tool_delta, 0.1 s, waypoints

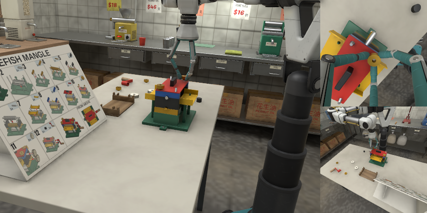R 113 260 1094, 3 100 0, 99 -3 -17, 21, tips 0 -16 199, 15 8 199, -15 9 199. Base. Camera 413, 2 34 94, 100 -6 0

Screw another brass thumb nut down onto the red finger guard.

R500500501500498596487t500520494i473485488m525485488 B500500500
